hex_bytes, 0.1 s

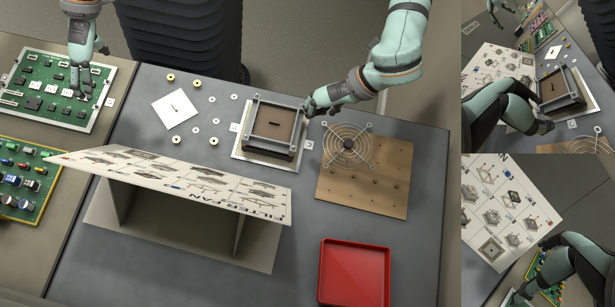R -252 689 458, 0 100 0, -25 0 -97, 81, tips 13 -10 103, 18 89 104, 3 90 105. L 183 793 429, 1 100 -1, 99 -1 16, 22, tips 12 -15 105, 13 -63 105, 5 -36 62. Base. Camera 933, 0 92 39, 100 0 0

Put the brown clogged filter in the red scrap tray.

80080080080080080000080080080080080080080080080084A6D98217FC7FF919B9F800800800800800800800800800800800800
